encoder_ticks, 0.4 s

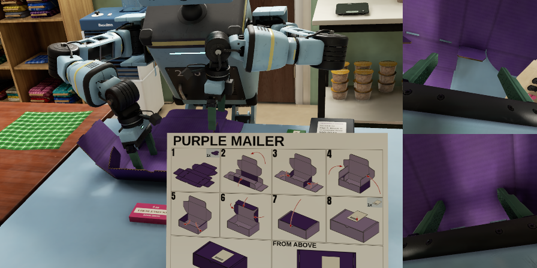R joints 134 24 -102 87 102 -72 -28, 572 -67 16, 0 18 -98, 100 -2 0, 95. L joints 132 38 -82 114 100 -94 -14, 467 128 110, 1 -10 -100, -100 2 -1, 110. Torso joints 252. Base. Camera 1637 422 695, -85 -25 -47, -23 97 -10
3573,2317,882,3041,3213,1230,1732,95,3555,2484,1119,3341,3190,982,1884,110,252,0,0,2048

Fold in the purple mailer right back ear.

3559,2315,874,3041,3202,1249,1739,96,3526,2475,1104,3342,3155,1003,1892,110,251,0,0,2048
